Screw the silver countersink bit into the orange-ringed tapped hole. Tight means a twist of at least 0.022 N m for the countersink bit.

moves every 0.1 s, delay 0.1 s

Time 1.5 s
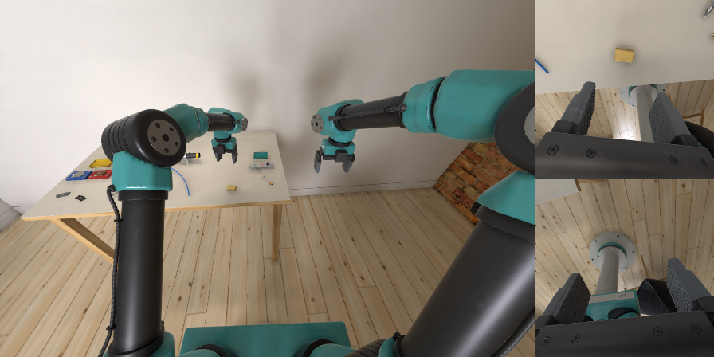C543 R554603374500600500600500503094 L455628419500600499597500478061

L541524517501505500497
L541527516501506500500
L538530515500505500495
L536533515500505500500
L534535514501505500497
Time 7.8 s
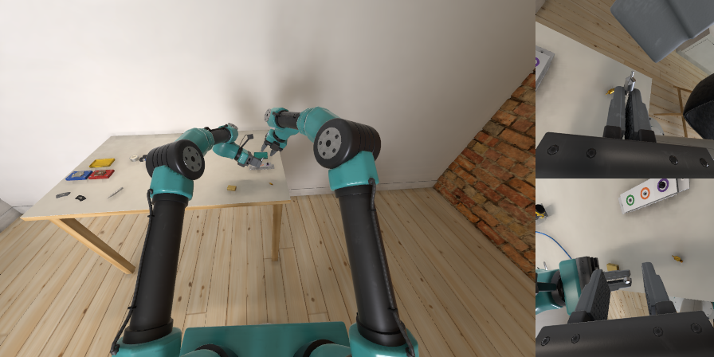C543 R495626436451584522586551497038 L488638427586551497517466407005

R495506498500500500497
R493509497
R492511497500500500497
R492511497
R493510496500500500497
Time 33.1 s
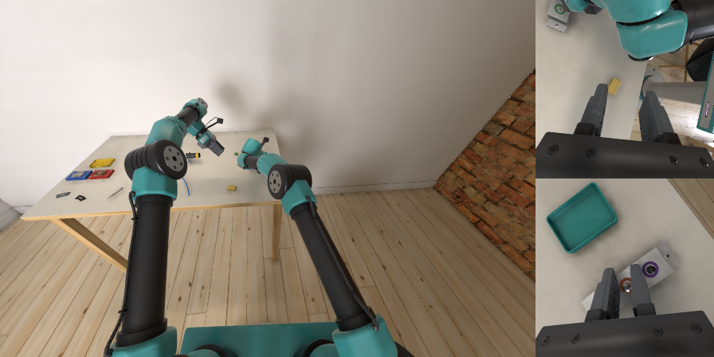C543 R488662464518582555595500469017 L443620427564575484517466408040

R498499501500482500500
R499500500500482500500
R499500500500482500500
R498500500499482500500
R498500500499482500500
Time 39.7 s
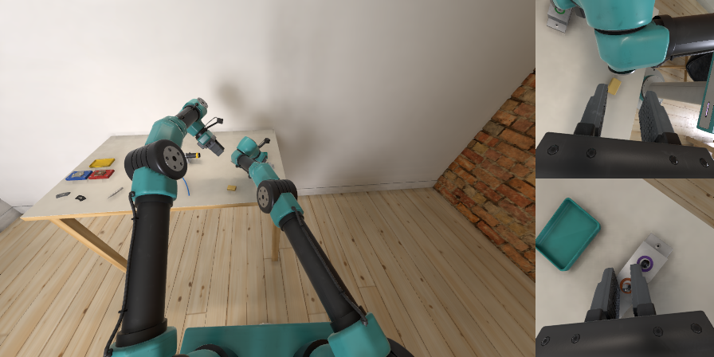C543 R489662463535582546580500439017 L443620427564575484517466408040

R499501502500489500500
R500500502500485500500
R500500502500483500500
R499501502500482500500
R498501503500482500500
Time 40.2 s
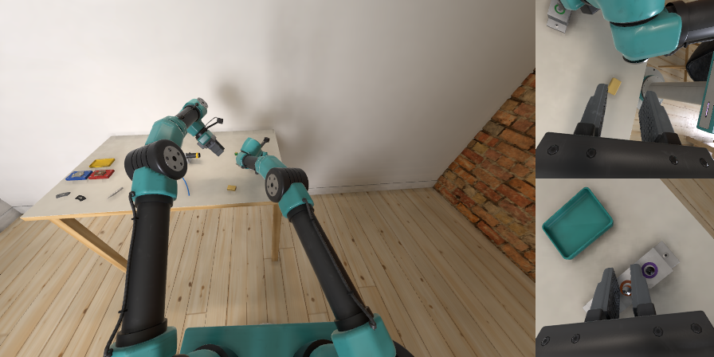C543 R489663464522582553592500462017 L443620427564575484517466408040

R498501503500482500500
R498500503500483500500
R497501503500482501500
R497501503500482501500
R497500503500484500500
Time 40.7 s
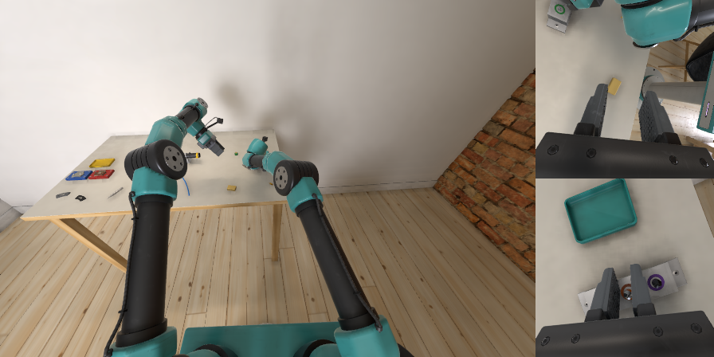C543 R488663466501582558600500498017 L443620427564575484517466408040

R497501503500486500500
R498500502500492500500
hold
hold
hold
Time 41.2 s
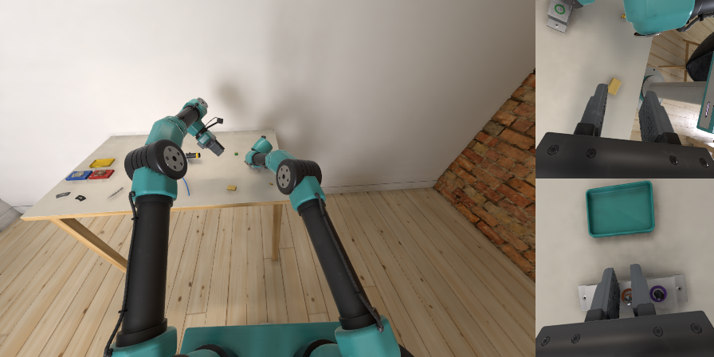C543 R487663467493582557599500512017 L443620427564575484517466408040

R499501499
R497501498
R497500496
R499500495
R500500492
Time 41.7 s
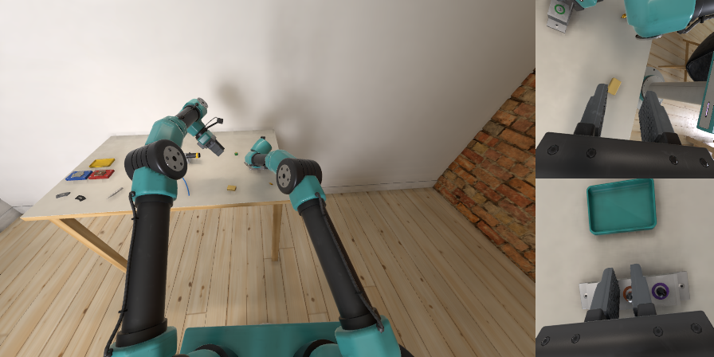C543 R486663466494582557599500511017 L443620427564575484517466408040

R501500490
R501500490
R500500491499499500500
R500500493
R500500495
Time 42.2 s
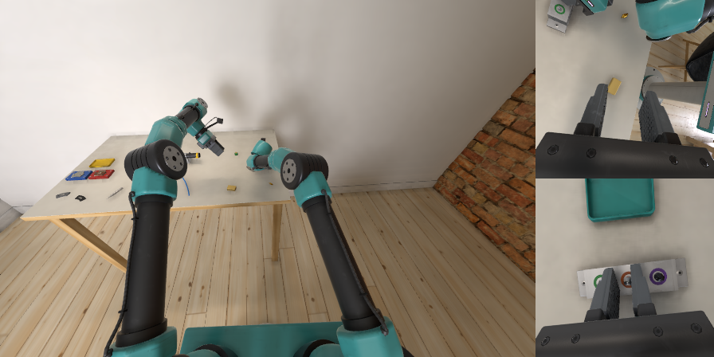C543 R487664461493582557599500512017 L442620427564575484517466408040

hold
hold
hold
R504500500
R508500501
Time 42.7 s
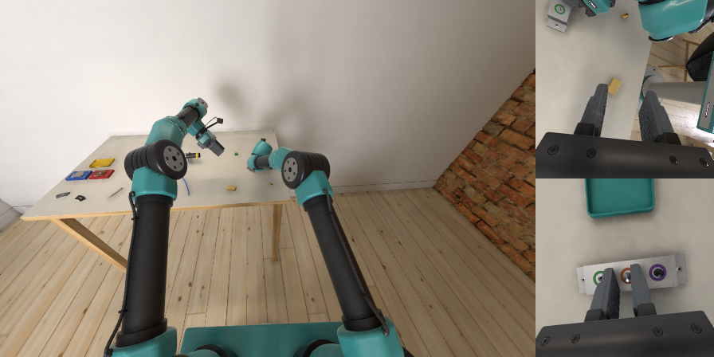C543 R488664460493582557599500512017 L442620427564575484517466408040

R507499503
R502500505
R500500508
R500500510
R500500510
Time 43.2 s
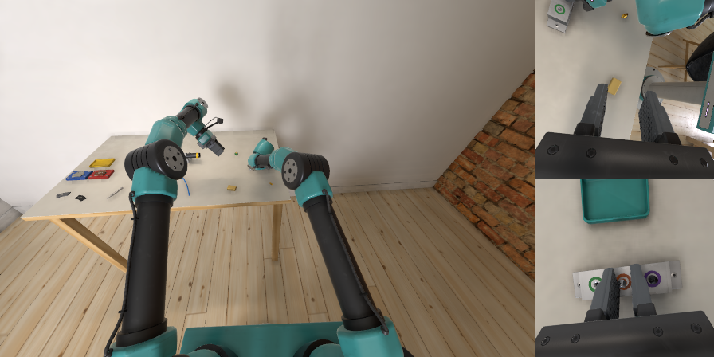C543 R488663463493582557599500512017 L443620427564575484517466408040

R500500509
R500500507
R500500505
R496500502
R493500500
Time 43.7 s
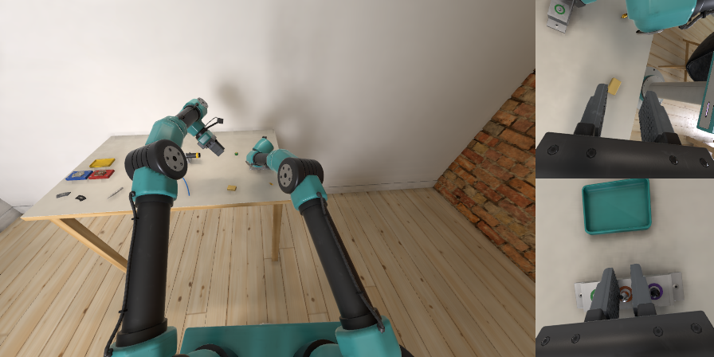C543 R487664466493582557599500512017 L443620427564575484517466408040

R494500498
R498500496
R500499493
R500500491
R500500491
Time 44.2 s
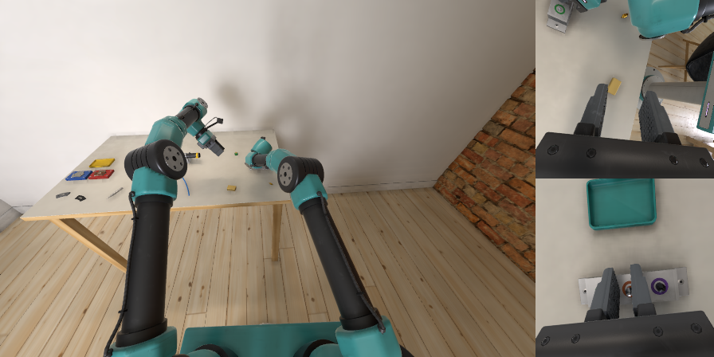C543 R486663464493582557599500512017 L442620427564575484517466408040

R500500491
R500500494
R500500496
R504500498
R508500500
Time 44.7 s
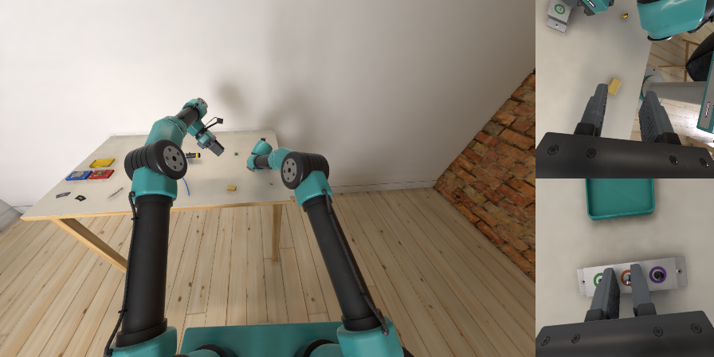C543 R487663461493582557599500512017 L442620427564575484517466408040

R507500503
R502500504
R500500506
R500500509
R500500510
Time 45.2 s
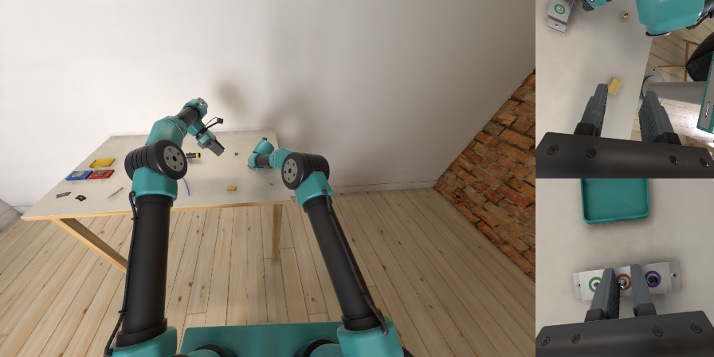C543 R488663464493582557599500512017 L443620427564575484517466408040

R500500508
R500500506
R500500504
R496500502
R493500500
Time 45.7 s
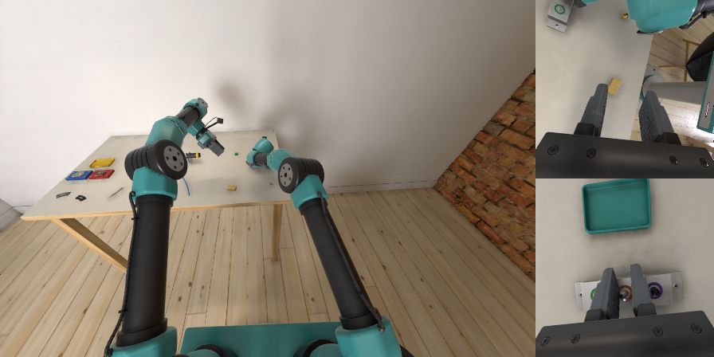C543 R487663466493582557599500512017 L443620427564575484517466408040

R494500497
R498500495
R500500492
R501500490
R500500491
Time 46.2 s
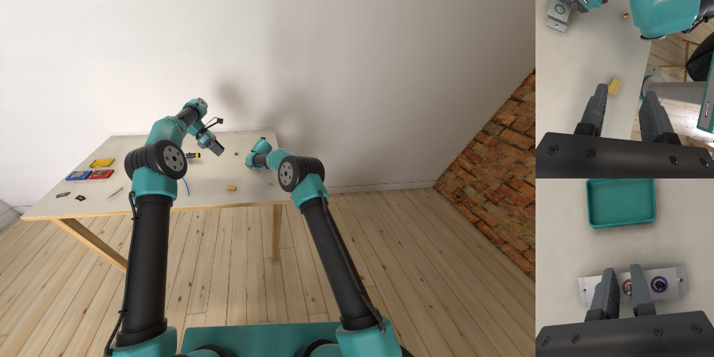C543 R486663463493582557599500512017 L442620427564575484517466408040

R501500494
R504500497
R508500500
R507500503
R502500505
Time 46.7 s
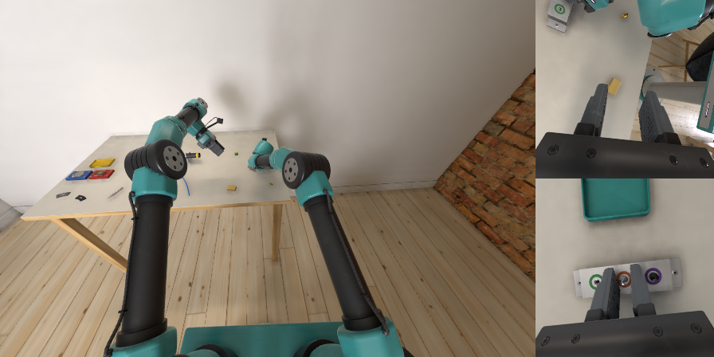C543 R488663462493582557599500512017 L443620427564575484517466408040

R500500508
R500500510
R500500509 L500500500
R500500506
R501500503
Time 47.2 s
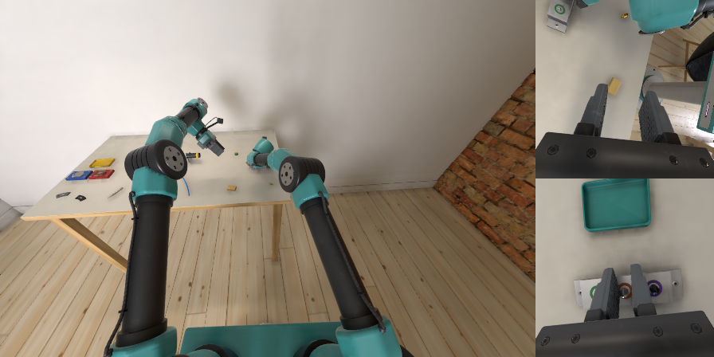C543 R488663466493582557599500512017 L443620427564575484517466408040

hold
hold
R496500500
R492500500
R494500497
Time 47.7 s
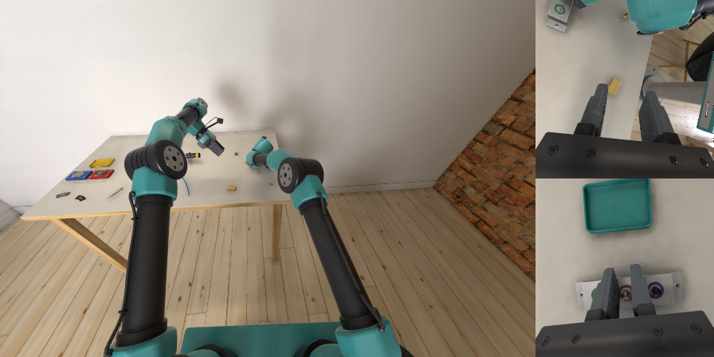C543 R486664466493582557599500512017 L442620427564575484517466408040

R498500495
R500499492
R501500490
R500500491
R501500494
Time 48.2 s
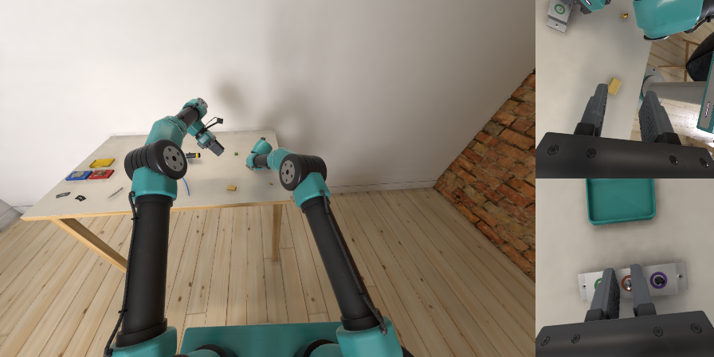C543 R486663462493582557599500512017 L442620427564575484517466408040

R504500497
R508500500
R507500502
R502500504
R500500506
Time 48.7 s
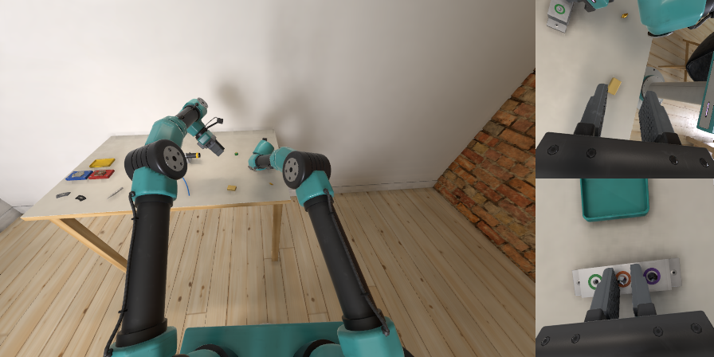C543 R488663462493582557599500512017 L442620427564575484517466408040

R500500508
R500500508 L500500500
R500500508
R500500506
R500500504
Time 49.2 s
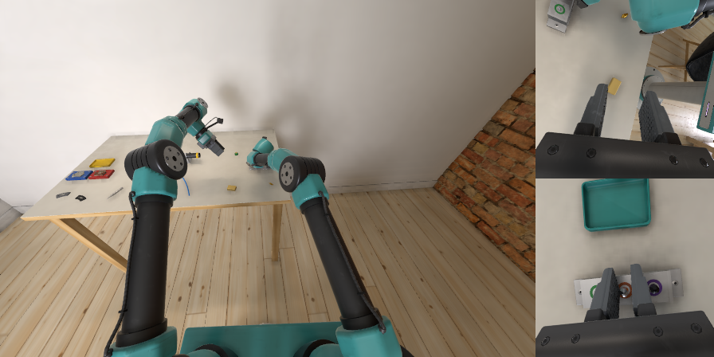C543 R488663466493582557599500512017 L443620427564575484517466408040

R496500502
R493500500
R494500497
R498500495
R500500493
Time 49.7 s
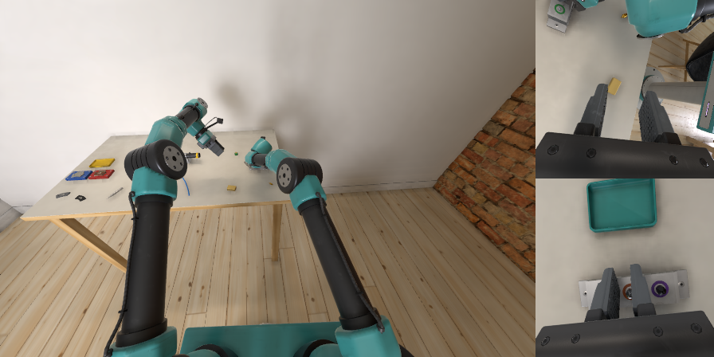C543 R486664465493582557599500512017 L442620427564575484517466408040

R500500491
R500500492
R501500494
R504500497
R508500500
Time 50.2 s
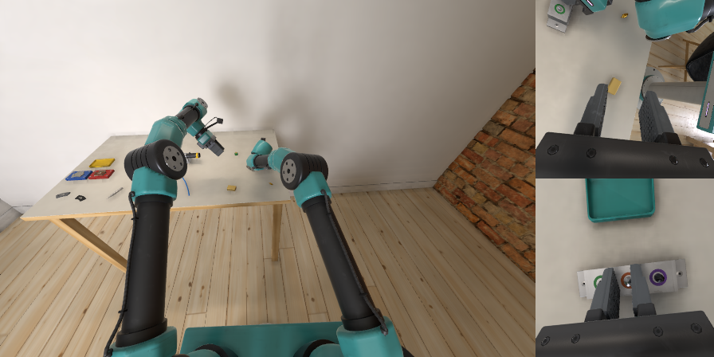C543 R487663462493582557599500512017 L442620427564575484517466408040

R507500503
R502500505
R500500508
R500500510
R500500508
